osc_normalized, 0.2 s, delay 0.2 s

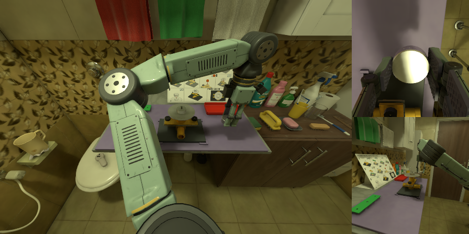R 611 -178 132, 0 0 -100, -100 -6 0, 46. Base. Camera 240 6 438, 76 6 -65, 7 -100 0

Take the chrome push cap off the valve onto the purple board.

[0.001, 0.003, -0.200, 0.000, 0.000, 0.000, 0.49, 0.000, 0.000, 0.000]
